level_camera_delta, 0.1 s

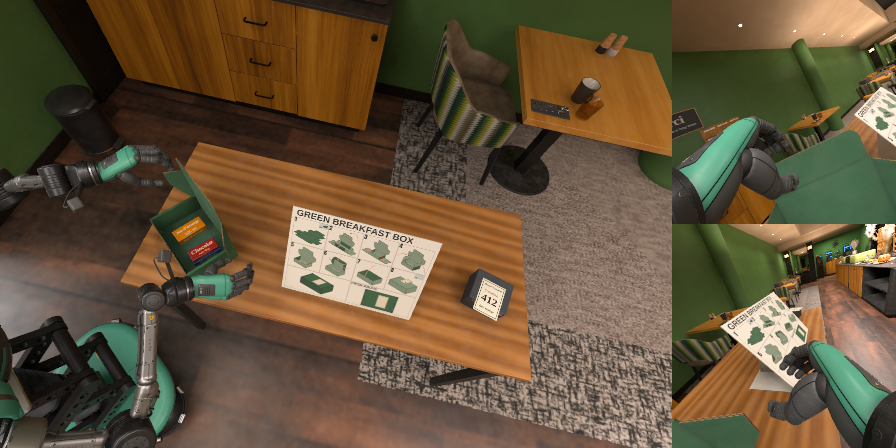R -191 875 346, 33 58 74, 94 -12 -32, 48, tips 15 15 124, 21 79 126, 4 78 125, -13 79 122, -27 81 109. L -386 744 537, 68 70 21, -56 68 -47, 40, tips 15 -19 124, 21 -74 125, 4 -75 125, -13 -75 121, -27 -77 109. Base. Camera 1065, 8 87 48, 100 -9 0

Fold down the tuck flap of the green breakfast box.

R506498501491513498499t500500500i500501500m500501500r500500500l500500500 L545494500510498502501t500500500i500500500m500501500r500500500l500500500 B500500500
